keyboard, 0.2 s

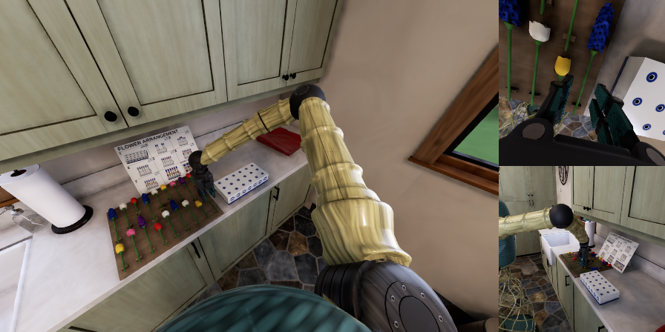R -220 675 572, 0 100 0, 77 0 63, 40. Base. Camera 761, 0 64 77, 100 0 0

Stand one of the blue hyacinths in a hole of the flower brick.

> a3 f4 w3 k3 l3
